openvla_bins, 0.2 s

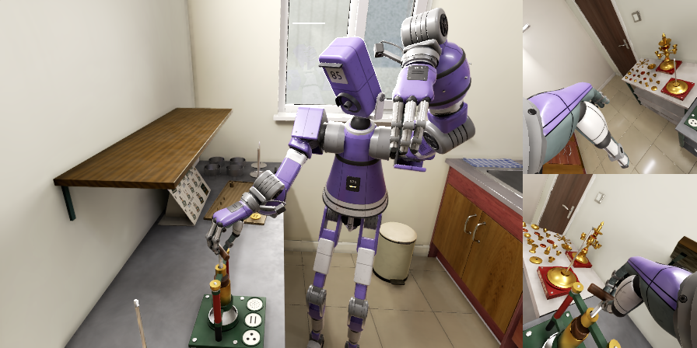R -113 205 853, -31 93 18, -79 -15 -59, 12, tips 14 32 124, 24 59 125, 6 58 126, -10 43 56. L 268 -71 605, -1 92 38, 39 -35 85, 96, tips 15 12 123, 21 -106 124, 4 -106 125, -13 -107 122. Base. Camera 783, 0 -93 -38

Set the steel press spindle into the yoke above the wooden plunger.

128 128 128 128 128 128 0 126 111 134 129 135 130 128 136 132 128 128 128 128 128 128 128 128 128 255 128 128 128 128 128 128 128 128 128 128 128 128 128 128 128
